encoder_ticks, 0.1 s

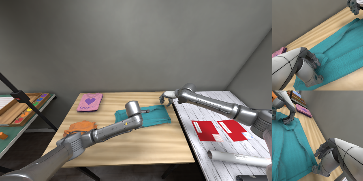R joints 45 59 -58 101 68 -42 1, 672 -252 78, 3 2 -100, 68 73 4, 30, tips 15 27 134, 25 74 135, 7 74 135, -11 75 131. L joints 38 17 -60 106 17 -103 83, 548 1 37, -20 -4 -98, -96 -20 21, 31, tips 15 -27 134, 25 -74 135, 6 -74 135, -12 -75 131. Torso joints 748. Base. Camera 141 -4 676, 76 -2 -65, -3 -100 0
2558,2721,1391,3196,2825,1568,2059,30,15,27,134,25,74,135,7,74,135,-11,75,131,2479,2244,1366,3257,2237,881,2996,31,15,-27,134,25,-74,135,6,-74,135,-12,-75,131,748,0,0,2048

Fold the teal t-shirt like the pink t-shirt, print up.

2586,2719,1382,3170,2914,1556,1953,30,15,27,134,25,74,135,7,74,135,-11,75,131,2475,2246,1355,3277,2237,868,3010,31,15,-27,134,25,-74,135,6,-75,135,-12,-75,131,748,0,0,2048
